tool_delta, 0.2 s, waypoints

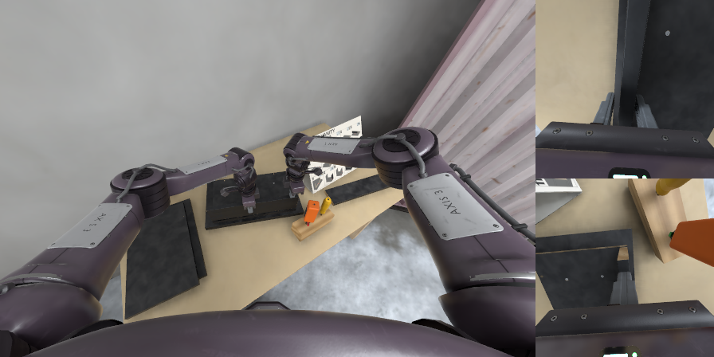R 108 651 449, 1 100 0, 17 0 -98, 0. L -80 695 415, 0 100 0, -18 0 98, 32. Base. Head 0 50. Camera 1571, 0 77 64, 100 0 0

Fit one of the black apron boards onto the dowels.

R500500500500500500501 L515501473500500500468 B500500500
